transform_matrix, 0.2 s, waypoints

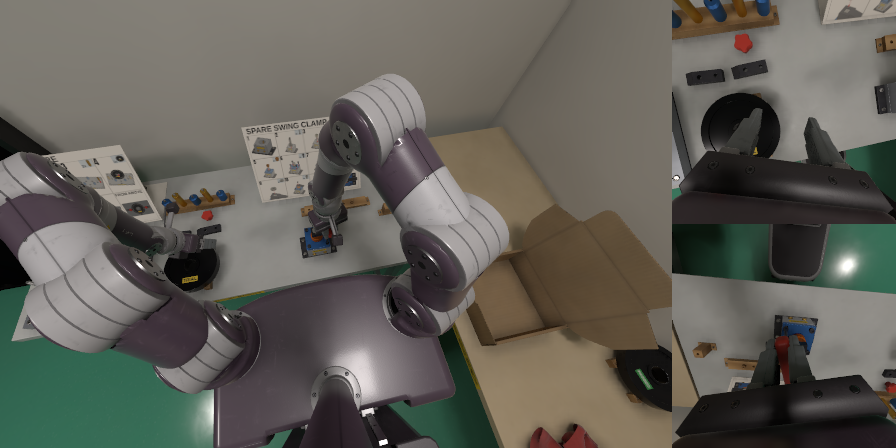R 327 -59 217, 0 -1 -100, -26 96 -1, 17. L 394 335 172, 36 -14 -92, -35 -94 1, 60. Base. Camera 4 -11 899, 45 -9 -89, -20 -98 0
right matrix: -0.965 -0.264 0.004 0.327 -0.264 0.964 -0.010 -0.059 -0.001 -0.011 -1.000 0.217; gripper: 0.017
left matrix: 0.864 -0.352 0.360 0.394 -0.323 -0.936 -0.141 0.335 0.386 0.006 -0.922 0.172; gripper: 0.060
base: 0.000 0.000 0.000

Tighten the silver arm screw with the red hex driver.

right matrix: -0.991 -0.134 0.005 0.327 -0.134 0.991 -0.002 -0.056 -0.004 -0.003 -1.000 0.214; gripper: 0.000
left matrix: 0.864 -0.353 0.359 0.394 -0.323 -0.936 -0.140 0.335 0.385 0.005 -0.923 0.172
